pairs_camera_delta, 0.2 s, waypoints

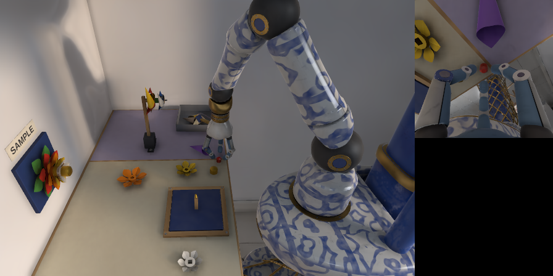R 43 56 973, 1 81 59, 93 -22 29, 32, tips 0 -24 147, 20 12 147, -21 12 147. Base. Camera 660, 0 -80 -59

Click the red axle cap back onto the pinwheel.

position x=+1 y=+12 z=+8 rotation rx=+0.0 ry=+0.0 rz=+0.1 thumb thumb_x=+0 thumb_y=+0 thumb_z=+0 index index_x=+0 index_y=+0 index_z=+0 middle middle_x=+0 middle_y=+0 middle_z=+0 | base forward=+0 left=+0 turn_left=+0.0
